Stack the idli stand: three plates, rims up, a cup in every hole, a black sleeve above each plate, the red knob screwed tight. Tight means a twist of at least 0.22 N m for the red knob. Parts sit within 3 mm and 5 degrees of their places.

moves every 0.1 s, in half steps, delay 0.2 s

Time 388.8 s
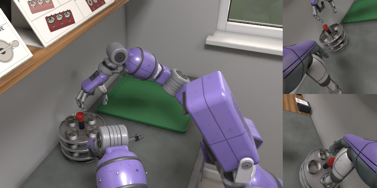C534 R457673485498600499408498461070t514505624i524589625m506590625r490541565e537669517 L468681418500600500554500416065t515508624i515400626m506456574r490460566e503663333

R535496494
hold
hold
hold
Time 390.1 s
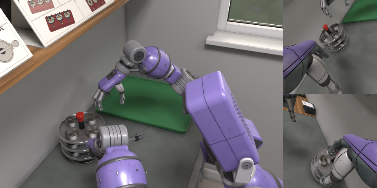C534 R469671483499600498408498461070t515504624i524589625m506590625r490541566e542670520 L468681418500600500554500416065t515508624i515400626m506456574r490460566e503663333

done
